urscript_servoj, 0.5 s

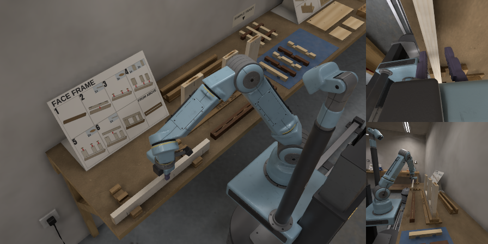R joints -35 30 37 102 -39 64 -28, 296 429 70, 0 0 -100, 100 1 0, 32. Torso joints 390. Base. Camera -240 849 1158, 47 -44 -76, -69 -73 0
servoj([-0.6108, 0.5185, 0.6382, 1.7867, -0.6760, 1.1234, -0.4817])
rq_move(142)
set_torso([0.390])
set_base([0.000, 0.000, 0.0000])

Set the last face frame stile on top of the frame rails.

servoj([-0.6184, 0.5479, 0.6231, 1.8081, -0.6843, 1.0668, -0.4467])
